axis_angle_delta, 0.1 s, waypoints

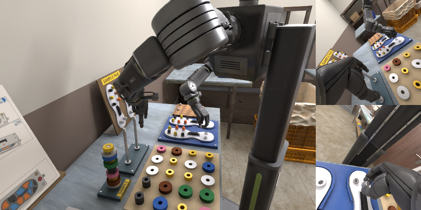R 203 -11 77, 1 0 -100, -97 24 -1, 12, tips 13 27 104, 20 52 105, 5 52 105, -9 35 47, -18 35 42. L 263 342 238, 0 0 -100, -54 84 0, 38, tips 13 -5 104, 12 -73 105, 5 -36 63, -9 -33 55, -18 -33 50. Base. Camera -195 780 572, 61 -69 -40, -76 -65 -3

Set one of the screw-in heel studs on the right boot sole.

right position: -3.2 2.3 -1.5; rotation: 0.00 0.01 1.00 11.9; gripper: 0.1; thumb: 0.1 1.1 -0.3; index: -0.1 -0.6 -0.2; middle: 0.0 -0.4 -0.2; ring: 0.0 0.0 0.0; little: 0.1 -0.1 0.1
left position: 0.0 0.0 0.0; rotation: -0.79 -0.37 -0.49 0.4; gripper: 3.8; thumb: 0.0 0.1 0.0; index: 0.0 -0.1 0.0; middle: 0.0 0.0 0.0; ring: 0.0 0.0 0.0; little: 0.1 0.0 -0.1
base: 0.0 0.0 0.0
